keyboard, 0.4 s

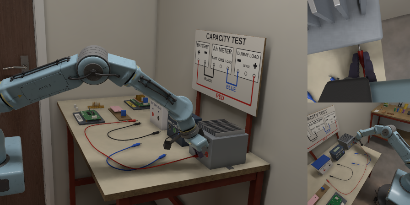R 177 492 1110, 40 90 17, 38 0 -92, 10. Base. Camera 551, 1 27 96, 100 -3 0

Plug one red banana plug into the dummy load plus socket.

> d9 r1 w4 x10
